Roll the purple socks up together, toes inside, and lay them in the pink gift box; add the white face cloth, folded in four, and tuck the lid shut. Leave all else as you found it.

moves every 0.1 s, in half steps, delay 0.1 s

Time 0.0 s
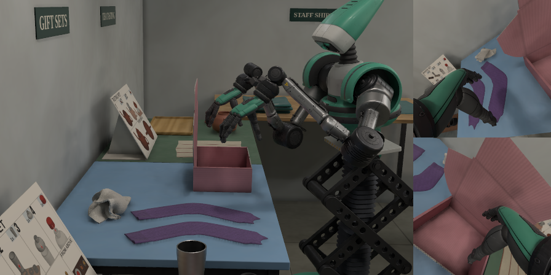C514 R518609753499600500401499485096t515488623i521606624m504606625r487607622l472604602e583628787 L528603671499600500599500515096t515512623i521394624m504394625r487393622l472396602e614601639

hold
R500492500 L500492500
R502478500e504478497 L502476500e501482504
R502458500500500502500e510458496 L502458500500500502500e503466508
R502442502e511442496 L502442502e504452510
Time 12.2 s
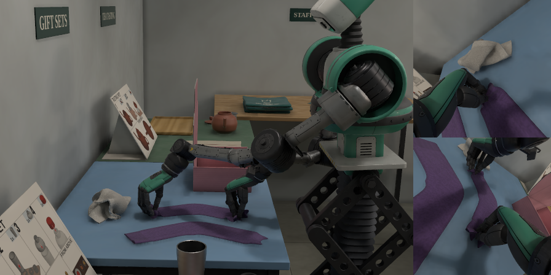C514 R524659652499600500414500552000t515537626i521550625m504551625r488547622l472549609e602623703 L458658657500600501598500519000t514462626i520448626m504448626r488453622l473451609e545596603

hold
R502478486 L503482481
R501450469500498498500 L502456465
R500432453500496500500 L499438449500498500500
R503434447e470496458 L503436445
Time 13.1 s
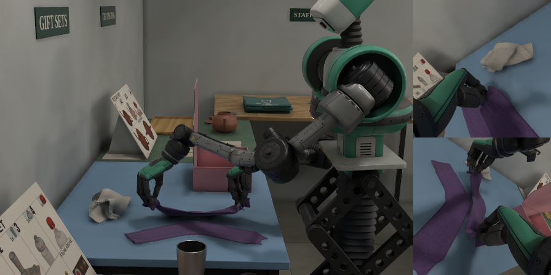C514 R525642637500600501413500549000t515537626i521550626m504550625r488547622l472549609e592621693 L459643641500600500598500521000t514462626i520448626m504448626r488453622l473451609e546598586

R505484426500494498500e443480465 L502484418500496500500
R506506438e457482475 L503504433500496500500
R506530452498496500500e466486490 L503530447
R504546463e467488500 L501546459500498498500
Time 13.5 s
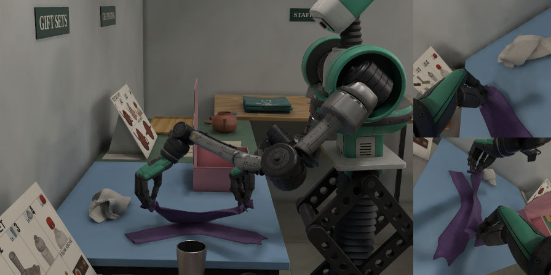C514 R526639623501600501411500547000t515537626i521550626m504550625r488547622l472549609e581618686 L460639625500600500597500524000t514462626i520448626m504448626r488453622l473451609e549599574

R503556473e472492503 L503556469
R500556478e478492500 L502556475
R501556480e481492497 L502558477
R503552479e483490495 L501552480
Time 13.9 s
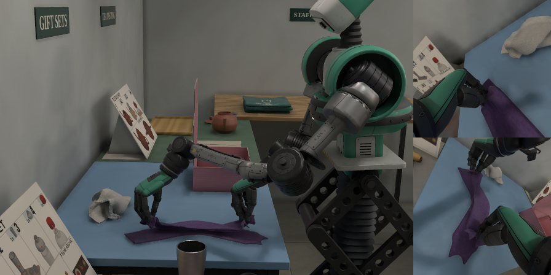C514 R527649616500600500411500546000t515537626i521550626m504550625r488547622l472549609e575615685 L460649618501600500597499525000t514462626i520448626m504448626r488453622l473451609e552601570

R502532487e489494496 L502534486
R501512496
hold
hold
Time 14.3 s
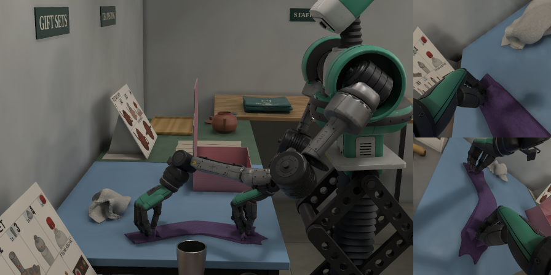C514 R527656613501600500411500546000t515537626i521550626m504550625r488547622l472549609e573614684 L460656615501600500597499525000t514462626i520448626m504448626r488453622l473451609e554602570

R500500500
Rm500496498 L500500500
R502500498t501514495i500497498m500501499r499504500l499504501 L498502500t502487495i500506498m500501499r499495500l499496501
R504500497t500498499i500511501m499512501r500511500l498513501e490496500 L496502501t501503498i501492500m500489500r499484501l498485501
R506502497t500485499i500520501m500518501r499523501l500524500e486494502 L494500499t501516499i501482500m500479500r500475500l500477500
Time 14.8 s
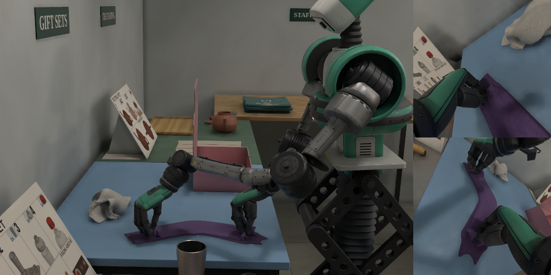C514 R527656613501600500411501546000t515537626i521550626m504551625r487548622l472550610e573614684 L460656615501600500597499525000t514462626i520448626m504448626r487452622l472450610e553602570

R506502499t501480499i500522499m500520500r500523501e484492503 L494500499t500520500i500480500r500481500l500481500
R508502499r501514499e488494502 L494500499t500517500i500484499m500488499r501491499l501490499
R506500497t500493500r501507499l501507499e488494500 L494502499t500507500r501495499l501493499
R506500497e490496500 L493502497
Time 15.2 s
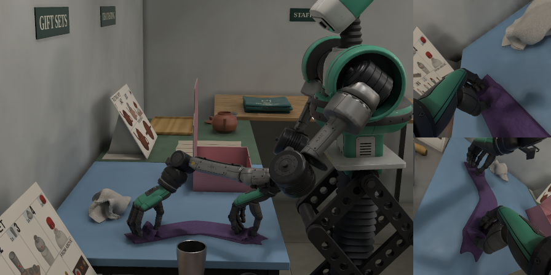C514 R528656613500600500411501545036t515521624i521572626m504572625r487572622l472573610e570613685 L459656614501600500597499525036t515479625i521428626m504427626r487429622l472428610e553601570

R506500497m500501500e490494500 L493502497m500499500r500497500
R506502497e488494500 L494500499
R506502497e488494500 L494500499
R508502497e490494500 L493502497
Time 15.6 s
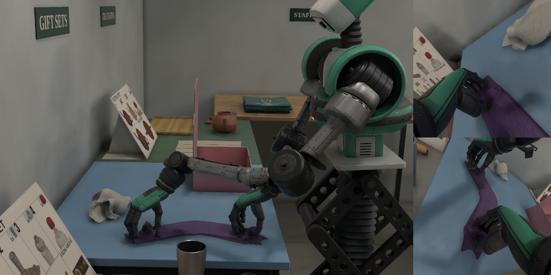C514 R529657612500600500411501545040t515519625i521575625m504574625r488575622l472577609e568612685 L458657614501600500597499525041t515481625i521425625m504426625r488426621l473423609e552601571

R506500497e490492500 L493502497
R506500497e489492498 L494500499
R506500499t500502500i500498500m500499500r500499500l500498500e488494500 L496498499t500501500i500499500m500498500r500498500l500498500
R504476513t500505499r500494500l500494500e472488515 L506476499t500505500i500495500m500495500r500495500l500495500
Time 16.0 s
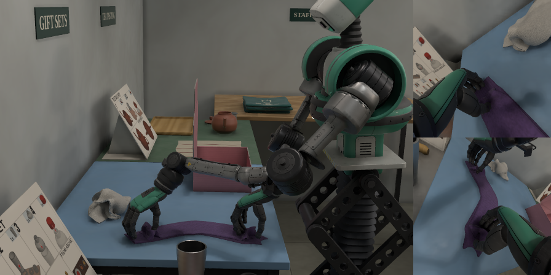C514 R531657611501600500411501546040t515519625i521575625m504574625r488575622l472577609e566610685 L456657614501600500597499525041t515481625i521425625m504426625r488425622l473423609e551601572

R502448532t500501500i500499500r500499500l500499500e461484535 L520448499r500495500
R499432551500492500500m500499500 L540434499500504502500i500497500
R497438563502482502500t500499500 L560442496498510502500
R493452574502468502500 L585458489498520502500
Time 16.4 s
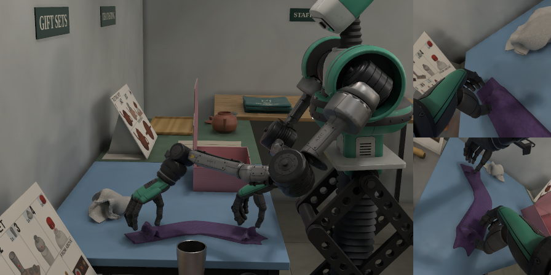C514 R531649617500600499410501544037t515521624i521573625m504573625r488573622l472575609e560608691 L460649613500600500597500524050t515485625i521421625m504421625r488421622l473419609e553601567

R488464583501458504500 L603470484501528504500e564494410
R483474590501450504500 L616478480501532504500e574484400
R483476592501448506500 L621482481501534504500e578472401
R483478592499446506500e513452648 L623486483501534504500
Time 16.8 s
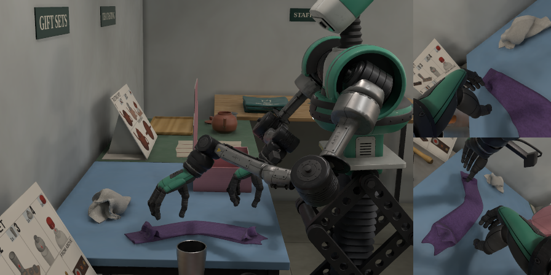C514 R528641633497600500402498518037t515521624i521573625m504573625r488574622l472575609e555604713 L478642611496600500600504508050t515486625i521421625m504421625r488420622l473418609e565600551

R485476592499446506500e530440649 L621488485500534502500
R487480591499446506500e543426645 L622496489500534500500
R489480587497446507500e554410637 L621506493500534498500
R490486585495444507500 L620520500499534494500
